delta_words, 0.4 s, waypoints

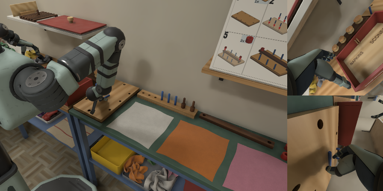R -214 644 876, 47 71 53, -74 0 67, 18, tips 13 18 104, 13 60 105, 5 36 62, -8 34 56. L -649 486 1055, 0 100 0, -55 0 -84, 81, tips 13 10 103, 18 -89 104, 3 -89 105, -11 -90 102. Base. Camera 694, 1 58 81, 100 -2 0

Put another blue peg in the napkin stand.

R left 10 up 1 away 2 open 1t499500500i500499500m500500501r500500500 L right 0
